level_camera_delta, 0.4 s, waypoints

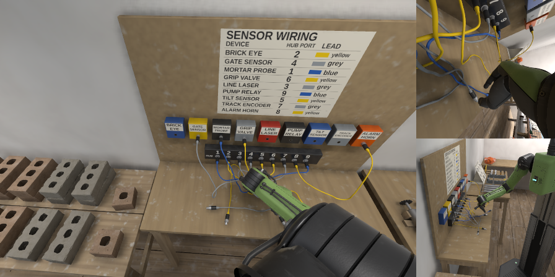R 284 733 323, 22 88 -42, 88 0 47, 15, tips 15 26 124, 16 68 125, 6 43 74, -10 40 66. Base. Head -34 46. Camera 1625, 0 72 70, 100 0 0

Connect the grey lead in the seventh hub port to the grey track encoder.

R498510487509518498499t500500500i499500500m500500500r500500499 B500500500
